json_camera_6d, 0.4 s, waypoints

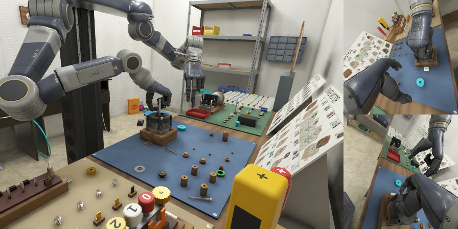R -50 -13 773, 1 91 41, 80 -26 54, 0, tips 18 35 106, 19 55 108, 6 44 69, -10 41 61, -22 41 55. L 72 -79 819, -7 95 32, -4 -32 95, 86, tips 15 4 124, 24 -97 125, 7 -97 125, -10 -40 66, -21 -39 59. Base. Camera 332, 6 -95 -32
{"right": {"position": [-0.050, -0.013, 0.773], "rotation": [-0.602, -0.322, 0.731, 0.799, -0.259, 0.543], "gripper": 0.000, "thumb": [0.018, 0.035, 0.106], "index": [0.019, 0.055, 0.108], "middle": [0.006, 0.044, 0.069], "ring": [-0.010, 0.041, 0.061], "little": [-0.022, 0.041, 0.055]}, "left": {"position": [0.072, -0.079, 0.819], "rotation": [-0.997, -0.052, -0.055, -0.036, -0.320, 0.947], "gripper": 0.086, "thumb": [0.015, 0.004, 0.124], "index": [0.024, -0.097, 0.125], "middle": [0.007, -0.097, 0.125], "ring": [-0.010, -0.040, 0.066], "little": [-0.021, -0.039, 0.059]}, "base": [0.000, 0.000, 0.000]}

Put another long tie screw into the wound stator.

{"right": {"position": [-0.050, -0.014, 0.773], "rotation": [-0.602, -0.312, 0.735, 0.798, -0.254, 0.546], "gripper": 0.009, "thumb": [0.018, 0.029, 0.107], "index": [0.018, 0.064, 0.107], "middle": [0.006, 0.043, 0.071], "ring": [-0.010, 0.041, 0.064], "little": [-0.021, 0.039, 0.059]}, "left": {"position": [0.071, -0.080, 0.819], "rotation": [-0.997, -0.052, -0.055, -0.036, -0.320, 0.947], "gripper": 0.086, "thumb": [0.015, 0.005, 0.124], "index": [0.024, -0.097, 0.125], "middle": [0.007, -0.097, 0.125], "ring": [-0.010, -0.040, 0.066], "little": [-0.021, -0.039, 0.058]}, "base": [0.000, 0.000, 0.000]}
